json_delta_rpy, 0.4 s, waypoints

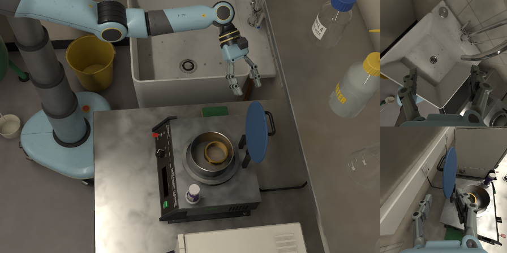R 702 -397 334, 30 -79 -53, -95 -31 -7, 54. L 601 241 276, 41 0 -91, 64 -71 29, 104. Camera 390 -1029 1378, 11 44 -89, 99 -11 6

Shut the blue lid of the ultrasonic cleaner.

{"right": {"position": {"x": 14.0, "y": -31.9, "z": -11.5}, "rotation": {"roll": -1.6, "pitch": -4.6, "yaw": -1.6}, "grip": 0.36}, "left": {"position": {"x": 0.0, "y": -0.4, "z": -0.1}}}
